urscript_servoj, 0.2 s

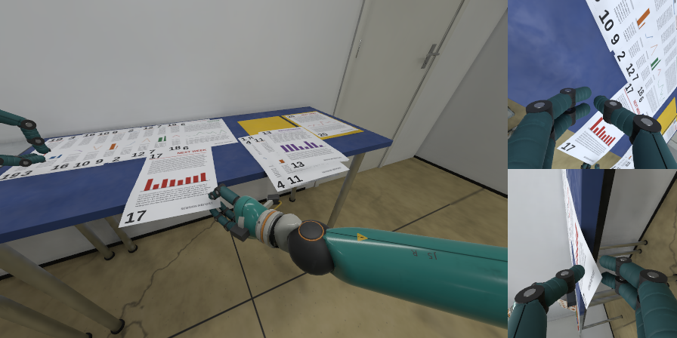R joints 41 26 -68 85 -52 -15 -86, 477 89 748, 61 74 -26, -16 -21 -96, 18, tips 0 -18 146, 12 17 147, -12 17 147. L joints 35 88 -39 95 -89 44 -6, 506 457 868, 47 -18 -87, 81 -29 50, 3, tips 0 10 145, 12 -10 147, -12 -10 147. Torso joints 473. Base. Head 0 35. Camera 196 0 1042, 82 0 -57, 0 -100 0
servoj([0.7090, 0.4556, -1.1808, 1.4833, -0.9136, -0.2605, -1.5071]) # right
rq_move(219) # right
set_thumb([0.000, -0.018, 0.146]) # right
set_index([0.012, 0.017, 0.147]) # right
set_middle([-0.012, 0.017, 0.147]) # right
servoj([0.6087, 1.5339, -0.6856, 1.6588, -1.5483, 0.7596, -0.0980]) # left
rq_move(249) # left
set_thumb([0.000, 0.010, 0.145]) # left
set_index([0.012, -0.010, 0.147]) # left
set_middle([-0.012, -0.010, 0.147]) # left
set_torso([0.473])
set_base([0.000, 0.000, 0.0000])
set_head([0.0005, 0.6109])

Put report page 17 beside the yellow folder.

servoj([0.7190, 0.4495, -1.1790, 1.4674, -0.9092, -0.2546, -1.5041]) # right
rq_move(220) # right
servoj([0.6081, 1.5341, -0.6852, 1.6587, -1.5473, 0.7590, -0.0989]) # left
rq_move(250) # left
set_base([0.000, 0.000, 0.0003])
